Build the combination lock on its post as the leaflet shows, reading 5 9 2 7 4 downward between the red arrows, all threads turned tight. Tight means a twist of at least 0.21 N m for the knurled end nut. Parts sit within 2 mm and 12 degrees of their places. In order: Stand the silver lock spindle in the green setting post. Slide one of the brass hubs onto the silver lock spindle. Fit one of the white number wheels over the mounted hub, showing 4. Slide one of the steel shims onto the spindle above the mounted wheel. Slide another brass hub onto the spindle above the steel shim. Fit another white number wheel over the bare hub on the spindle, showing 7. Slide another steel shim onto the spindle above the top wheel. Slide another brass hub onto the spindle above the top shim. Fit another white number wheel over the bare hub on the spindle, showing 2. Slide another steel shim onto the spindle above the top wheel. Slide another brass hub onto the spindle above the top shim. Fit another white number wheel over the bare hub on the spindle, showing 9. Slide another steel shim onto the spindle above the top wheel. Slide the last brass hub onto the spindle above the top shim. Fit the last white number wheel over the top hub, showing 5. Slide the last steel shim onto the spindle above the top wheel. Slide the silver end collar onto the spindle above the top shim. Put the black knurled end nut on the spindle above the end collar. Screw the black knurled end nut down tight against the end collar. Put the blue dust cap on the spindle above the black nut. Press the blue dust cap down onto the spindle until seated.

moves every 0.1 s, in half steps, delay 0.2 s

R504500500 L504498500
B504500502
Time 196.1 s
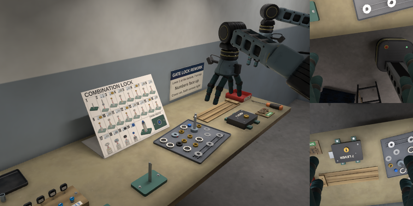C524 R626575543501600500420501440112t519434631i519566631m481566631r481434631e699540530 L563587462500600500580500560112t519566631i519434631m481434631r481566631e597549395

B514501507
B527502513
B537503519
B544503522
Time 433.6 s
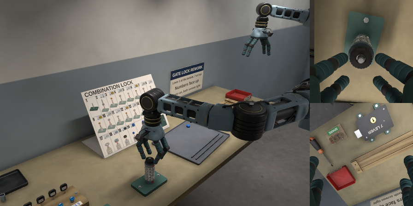C524 R639575591501600500404501471112t519434631i519566631m481566631r481434631e712535574 L499640446502600499404502527036t519526631i519474631m481475631r481525631e568586412

L478498495500340502500
L479498489500340502500
L483500485500342500500
L487500481500340500500
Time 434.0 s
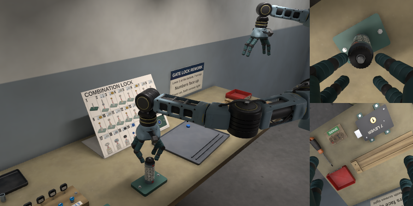C524 R639575591501600500404501471112t519434631i519566631m481566631r481434631e712535574 L495641445501600501418501443036t519526631i519474631m481475631r481525631e566586416

L491498479500340500500
L496498476498340502500
L502498474498342500500
L506500474498342500500
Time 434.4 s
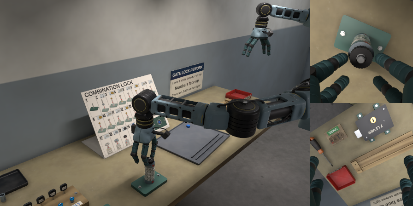C524 R639575591501600500404501471112t519434631i519566631m481566631r481434631e712535574 L493641442500600501481501402036t519526631i519474631m481475631r481525631e566587416

L512498475500340500500
L513498481500366500500
L511498489500412500500
hold
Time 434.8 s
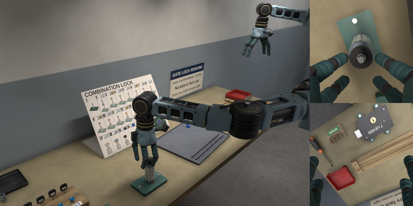C524 R639575591501600500404501471112t519434631i519566631m481566631r481434631e712535574 L494641438500600500561500421036t519526631i519474631m481475631r481525631e567586413

L504498498
hold
hold
hold
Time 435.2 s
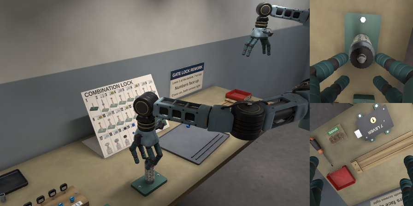C524 R639575591501600500404501471112t519434631i519566631m481566631r481434631e712535574 L495641437500600500575500434036t519526631i519474631m481475631r481525631e567586413

Lt500495500i500505500m500505500r500496500
hold
Lt500495500i500505500
L502498502500508500500t500499500i500504500m500504500r500496500
L499498508500548500500t500497499i500504499m500503499
